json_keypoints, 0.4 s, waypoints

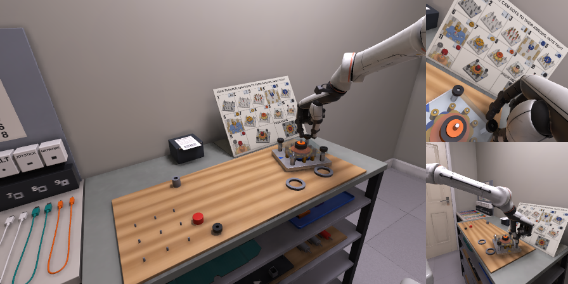R 584 -385 888, -1 2 -100, 94 -34 -2, 0, tips 6 53 176, 38 80 178, 9 63 99, -14 59 89, -30 57 80. Base. Camera 187 414 1257, 71 -56 -42, -65 -76 -8
{"arm": {"points": [585.4, -387.7, 1007.5, 574.7, -381.6, 887.7, 593.5, -388.4, 887.4], "thumb": [6.0, 53.0, 176.3], "index": [38.3, 80.4, 178.2], "middle": [9.1, 62.8, 99.1], "ring": [-14.2, 59.1, 88.6], "little": [-30.5, 57.4, 80.0]}, "base": [0.0, 0.0, 0.000]}

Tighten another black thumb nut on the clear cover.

{"arm": {"points": [585.1, -387.8, 1007.5, 574.2, -381.6, 887.7, 593.4, -388.5, 887.3], "thumb": [18.1, 54.8, 174.9], "index": [30.4, 76.6, 175.5], "middle": [9.0, 62.7, 99.1], "ring": [-14.3, 59.0, 87.7], "little": [-30.0, 57.5, 80.1]}, "base": [-0.1, 0.0, 0.000]}
